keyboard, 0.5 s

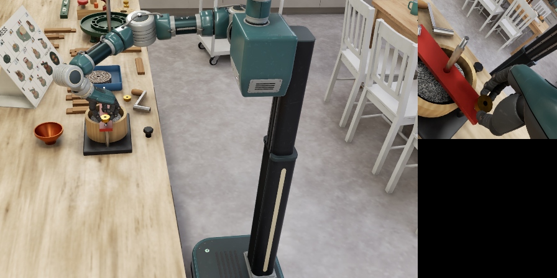R -303 904 1368, 2 100 3, 85 -3 53, 23, tips 15 30 124, 24 67 125, 6 67 124, -10 43 56, -22 42 51. Base. Camera 1959, 3 58 81, 100 -6 0

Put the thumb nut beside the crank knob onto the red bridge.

> d1 f8 w1 x15
